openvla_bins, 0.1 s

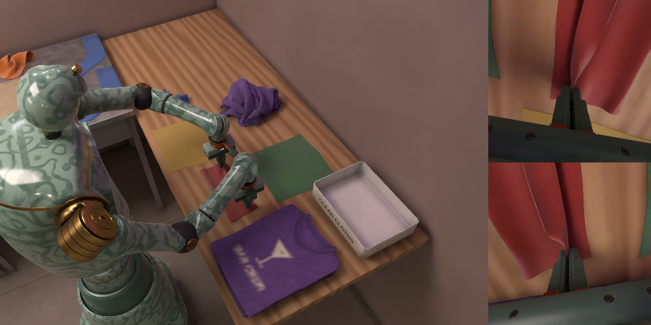R 13 146 1390, 4 64 76, 88 -38 27, 2. L -88 4 1513, 4 64 77, -88 38 -27, 3. Base. Camera 1984, -3 -64 -77

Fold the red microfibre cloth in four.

127 125 124 128 128 128 0 127 125 124 128 128 128 0 128 128 128
